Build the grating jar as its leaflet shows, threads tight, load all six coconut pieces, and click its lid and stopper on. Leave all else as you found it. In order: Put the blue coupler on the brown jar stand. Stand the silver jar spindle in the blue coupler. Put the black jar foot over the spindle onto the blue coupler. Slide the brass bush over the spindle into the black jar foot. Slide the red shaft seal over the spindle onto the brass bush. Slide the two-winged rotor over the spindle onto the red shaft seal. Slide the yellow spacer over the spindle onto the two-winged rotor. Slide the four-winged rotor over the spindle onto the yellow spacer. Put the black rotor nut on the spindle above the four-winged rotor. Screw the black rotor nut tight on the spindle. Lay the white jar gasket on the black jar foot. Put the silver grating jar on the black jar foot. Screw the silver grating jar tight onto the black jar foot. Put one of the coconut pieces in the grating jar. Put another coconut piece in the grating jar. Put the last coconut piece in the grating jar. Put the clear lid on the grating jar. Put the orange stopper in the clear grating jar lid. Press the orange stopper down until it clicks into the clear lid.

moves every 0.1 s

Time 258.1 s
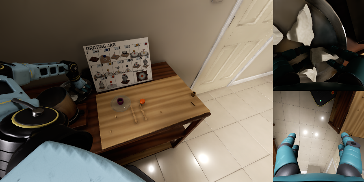C549 R607535258500600500453500588112t519434631i519566631m481566631r481434631e611517191 L410645374500600500597500475040t519528612i519472612m481472612r481528612e398553308 E533549

L500501499t500491497i500509497m500509497r500491497
Lt500491497i500509497m500509497r500491497
L501500499t500490499i500510499m500510499r500491499
L501500499t500495499i500506499m500506499
Lt500495500i500505500m500505500r500495500
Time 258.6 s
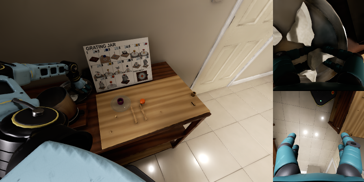C549 R607535258500600500453500588112t519434631i519566631m481566631r481434631e611517191 L410646374500600500597500475017t519516609i519483609m481483609r481517609e398554308 E533549

L500501499t500496500i500505500m500505500r500495500
Lt500498499i500504498m500504498r500496498
Lt500495495i500510492m500510492r500490492
Lt500492493i500513489m500513489r500487489
L500500499t500495496i500509493m500509493r500491493
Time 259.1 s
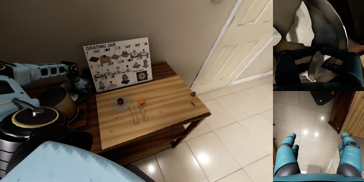C549 R607535258500600500453500588112t519434631i519566631m481566631r481434631e611517191 L410646374500600500597500475002t519510605i519492604m481492604r481508604e399554308 E533549

Lt500495499i500505499m500505499r500495499
L500498499t500498501i500499504m500502502r500498502
L500488499t500499502i500497506m500500503r500500503
L500474498i500498504
L497454495t500502502i500496502m500498501r500502502e488489483
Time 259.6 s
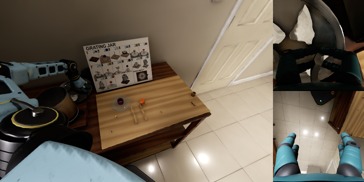C549 R607535258500600500453500588112t519434631i519566631m481566631r481434631e611517191 L410643374500600500597500475000t519507606i519494606m481493606r481507606e398553307 E533549

L493437490499500500500t500503502i500497502m500498502r500503502
L486427482t500503501i500497501m500497501
L480423474498500500500t500503501i500497501m500498501
L477422468497500500500m500498501r500502501
L477421465i500498501
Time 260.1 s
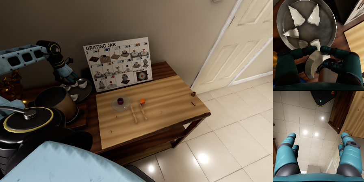C549 R607535258500600500452500588112t519434631i519566631m481566631r481434631e611517191 L403612366500600499597500475005t519511608i519490608m481490608r481510608e392544294 E533549

L479422461497500501500e491482461
L483425456496501501500e493485461
L490433447495500501500m500499500e495485457
L498444437495500500500e497487451
L513463429494500501500e499490446
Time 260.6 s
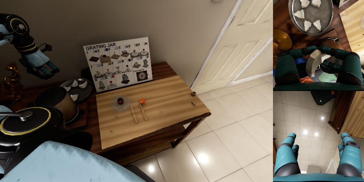C549 R607535258500600500452500588112t519434631i519566631m481566631r481434631e611516191 L399585346499600496597500475006t519511608i519489609m481489608r481511608e389537276 E533549

L526481428
L531498438495500500500
L528508453495500500500
L519509471
hold
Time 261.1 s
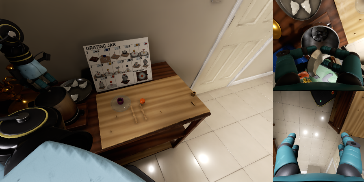C549 R607535258500600500453500588112t519434631i519566631m481566631r481434631e611517192 L408585327497600491597501475006t519511608i519489609m481489608r481511608e389536259 E533549

hold
hold
hold
hold
L500507498t500502501i500498501m500498501r500502501
L500515497t500508503i500492503m500492503r500508503
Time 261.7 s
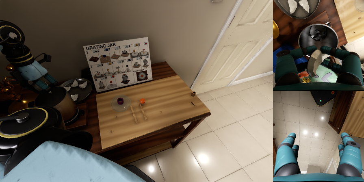C549 R607535258500600500453500588112t519434631i519566631m481566631r481434631e611517191 L409586326498599490597500475007t519512609i519489609m481488609r481511608e389536258 E533549

L500522496t500514504i500486504m500486504r500515504
L500525496t500514503i500485503m500485503r500515503
L500525496t500510501
L500522496
L500515497
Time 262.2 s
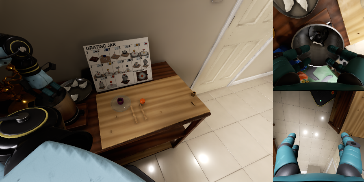C549 R607535258500600500453500588112t519434631i519566631m481566631r481434631e611517191 L409595324498599490597500475038t519528612i519473612m481473612r481527612e390536257 E533549

L500508498
Lr500501500
hold
hold
hold
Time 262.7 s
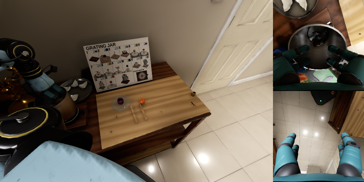C549 R607535258500600500453500588112t519434631i519566631m481566631r481434631e611517191 L409597324498599490597500475040t519528612i519472612m481472612r481528612e390536256 E533549

hold
hold
L500485499e500501499
L498471502500498500500
L491463514502489500500
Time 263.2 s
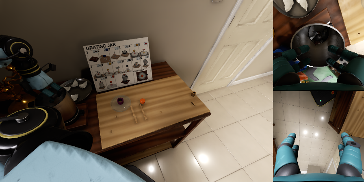C549 R607535258500600500453500588112t519434631i519566631m481566631r481434631e611517191 L409595324497599490597500475040t519528612i519472612m481472612r481528612e390536256 E533549

L483465528503479501500
L476475541503469502500
L471488549503464502500
L470505553504462502500e498501541
L470521552505462502500e499505541
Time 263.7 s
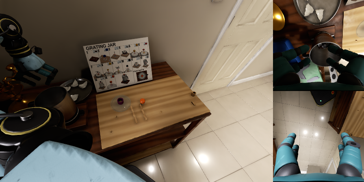C549 R607535258500600500452500588112t519434631i519566631m481566631r481434631e611517191 L400585340499600493599502514040t519528612i519472612m481472612r481528612e389534268 E533549

L472541548504465502500e499511537
L474558542504468502500
L477571537504472502500
L479577533504474502500
L481579531504476502500
